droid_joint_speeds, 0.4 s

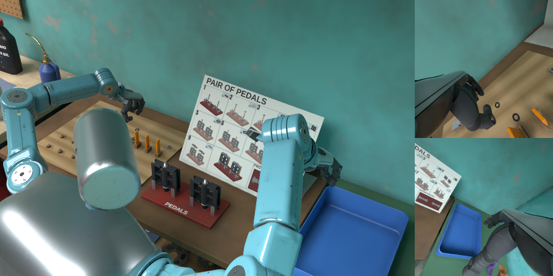R joints 26 134 26 106 120 -80 44, 422 -340 361, 0 0 -100, 97 -26 0, 96, tips 15 -12 123, 21 106 124, 4 106 125. L joints 125 67 -114 85 80 -54 32, 624 459 66, 0 -1 -100, -99 -17 1, 15, tips 17 -26 107, 17 -67 108, 6 -44 74. Torso joints 187. Base. Camera -293 -671 1067, 61 52 -60, 66 -75 1

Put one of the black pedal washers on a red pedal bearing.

[0.00, 0.00, 0.00, 0.00, 0.00, 0.00, 0.00, 0.00, 0.000, 0.000, 0.000, 0.000, 0.000, 0.000, 0.000, 0.000, 0.000, -0.15, 0.01, -0.02, -0.01, -0.08, 0.16, 0.04, 0.85, 0.000, 0.000, 0.000, 0.000, 0.000, 0.000, 0.000, 0.000, 0.000, 0.000, 0.000, 0.000, 0.000]
